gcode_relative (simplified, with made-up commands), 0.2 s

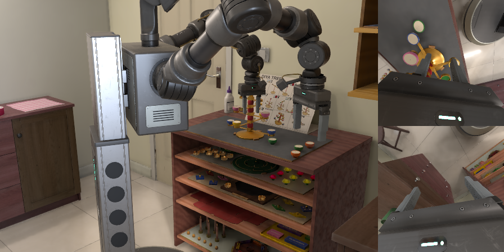R 382 -495 271, 0 0 -100, 0 100 0, 110. L 525 155 155, 0 0 -100, -99 13 0, 48. Base. Camera -263 -1435 619, 29 91 -29, 95 -30 -2

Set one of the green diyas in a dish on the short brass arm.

T2 G91 G1 X25.8 Y-22.9 Z-29.6 A2.9 B-0.6 C-3.6 S47.5
